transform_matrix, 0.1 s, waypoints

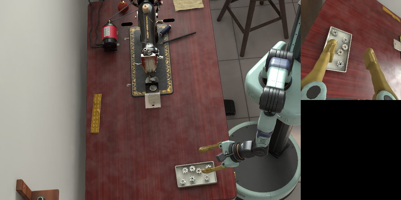R 416 -14 105, 51 -62 -60, -64 -74 22, 60. Camera 976 425 1773, -31 -39 -86, -69 72 -7
matrix: 0.578 -0.640 0.506 0.416 -0.276 -0.737 -0.617 -0.014 0.768 0.217 -0.602 0.105; gripper: 0.060

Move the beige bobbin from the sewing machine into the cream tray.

done
